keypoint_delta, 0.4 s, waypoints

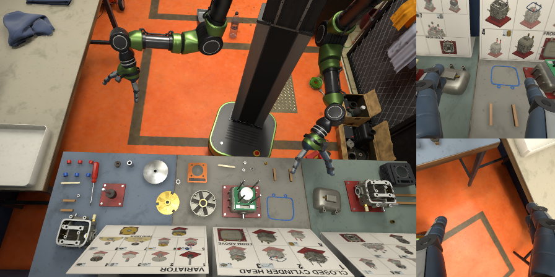R -346 891 624, -47 86 -21, -84 -36 40, 126, tips 0 -75 146, 12 74 147, -12 74 147. L 456 904 268, 0 52 -86, -100 6 3, 126, tips 0 75 145, 12 -74 147, -12 -74 147. Base. Camera 1080, 4 91 41, 100 -4 0

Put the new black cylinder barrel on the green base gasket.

R499500501500501499500501499 L499500501500500499500499499t500500500i500500500 B497553501
